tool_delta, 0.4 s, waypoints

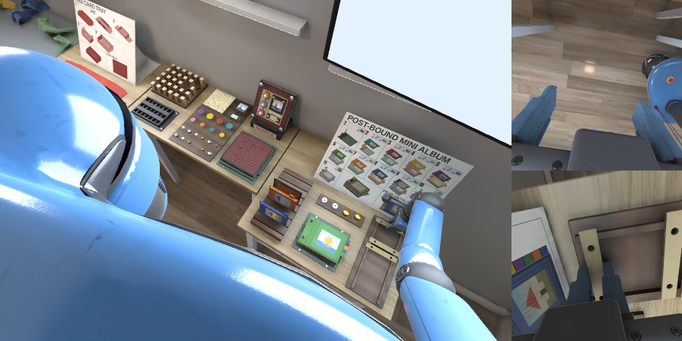R 506 910 255, 0 100 0, -51 0 -86, 17. L -467 738 502, 0 100 0, 84 0 -54, 94. Base. Camera 938, 0 88 47, 100 0 0

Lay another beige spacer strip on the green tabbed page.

R487508480500500491483 L500500500 B501500501
